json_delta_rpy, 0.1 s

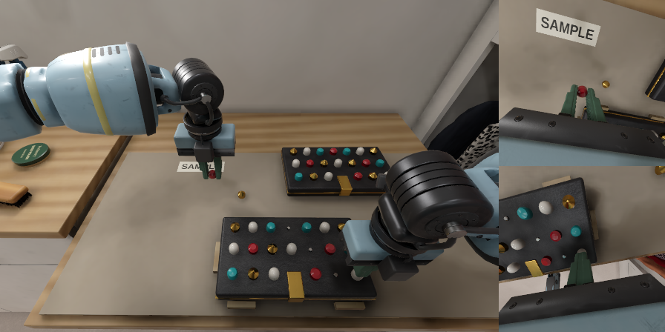R 329 -192 76, 0 0 -100, 1 -100 0, 0. L 534 85 93, 0 0 -100, -1 -100 0, 18. Base. Head 0 46. Camera 184 0 476, 70 0 -72, 0 -100 0

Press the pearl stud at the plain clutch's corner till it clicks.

{"left": {"grip": 0.00}}
